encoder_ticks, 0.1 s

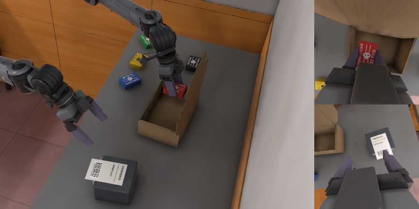R joints -20 -9 8 124 -6 -63 -6, 442 -260 176, 65 0 -76, 0 -100 0, 94. L joints 29 2 -27 68 -25 -73 47, 610 65 111, 34 -3 -94, -9 -100 0, 49. Torso joints 548. Camera 787 -932 1092, -16 66 -73, 95 30 6
1819,1950,2135,3460,1985,1327,1975,94,2374,2066,1740,2821,1759,1219,2577,49,548

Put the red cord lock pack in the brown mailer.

1820,1950,2135,3460,1985,1326,1975,94,2376,2067,1735,2818,1763,1220,2579,40,548
